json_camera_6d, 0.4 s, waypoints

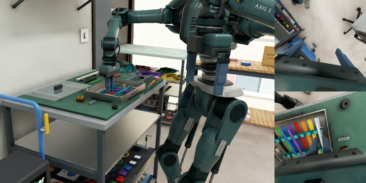R -128 -8 1181, -4 95 30, -41 26 -88, 15. L 162 -22 631, -4 95 30, 34 30 -89, 110. Base. Camera 1251, 4 -95 -30
{"right": {"position": [-0.128, -0.008, 1.181], "rotation": [0.913, 0.155, -0.377, -0.406, 0.257, -0.877], "gripper": 0.015}, "left": {"position": [0.162, -0.022, 0.631], "rotation": [0.940, -0.064, 0.336, 0.339, 0.297, -0.893], "gripper": 0.110}, "base": [0.000, 0.000, 0.000]}

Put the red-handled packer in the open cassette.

{"right": {"position": [-0.129, -0.056, 1.229], "rotation": [0.794, 0.212, -0.570, -0.607, 0.210, -0.767], "gripper": 0.019}, "left": {"position": [0.162, -0.022, 0.631], "rotation": [0.940, -0.063, 0.336, 0.339, 0.297, -0.893], "gripper": 0.110}, "base": [0.000, 0.000, 0.000]}
